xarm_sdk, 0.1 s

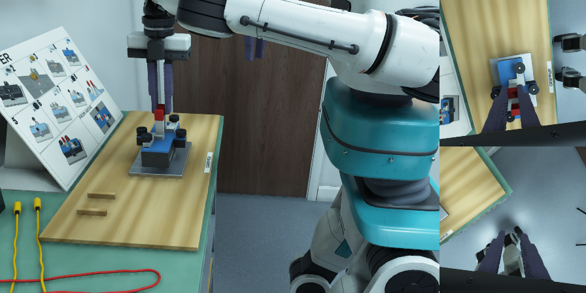R 301 -301 210, 0 0 -100, -66 -75 0, 31. L 500 -46 138, 1 0 -100, -100 -4 -1, 19. Base. Camera 278 780 469, 9 -89 -45, -99 -11 3
right.set_servo_cartesian([300.5, -301.3, 209.6, -179.9, -0.1, -41.3])
right.set_gripper_position(209)
left.set_servo_cartesian([499.6, -46.1, 137.8, -179.5, -0.1, -87.9])
left.set_gripper_position(123)
base.move(0.0, 0.0, 0.0)

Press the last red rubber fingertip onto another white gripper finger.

right.set_servo_cartesian([301.3, -301.3, 209.2, -180.0, -0.1, -41.3])
left.set_servo_cartesian([498.5, -46.5, 128.7, -179.9, 0.2, -88.0])
left.set_gripper_position(0)
base.move(-0.1, 0.0, 0.0)
